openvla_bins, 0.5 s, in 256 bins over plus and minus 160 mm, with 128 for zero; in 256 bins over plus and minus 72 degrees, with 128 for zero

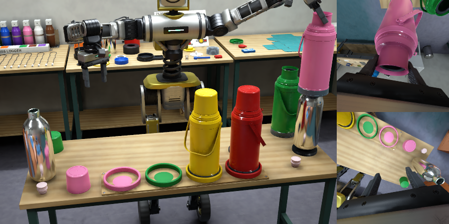R -281 -118 1641, 1 91 41, -71 30 -64, 68. L 616 -376 1702, 58 76 28, 10 -41 90, 72. Base. Camera 973, -1 -91 -41

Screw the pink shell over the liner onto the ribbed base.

128 128 128 128 128 128 158 130 214 168 128 128 128 144 128 128 128
